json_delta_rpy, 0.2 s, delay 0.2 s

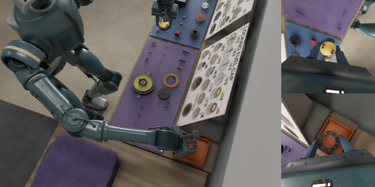R 706 -233 59, 38 37 -85, 68 -73 -1, 70. L 433 270 96, -1 0 -100, -99 -12 1, 48. Base. Camera 696 -619 1182, -19 42 -89, 93 36 -3

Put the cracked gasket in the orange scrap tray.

{"right": {"position": {"x": 0.5, "y": -0.5, "z": -0.6}, "grip": 0.50}, "left": {"grip": 0.34}}
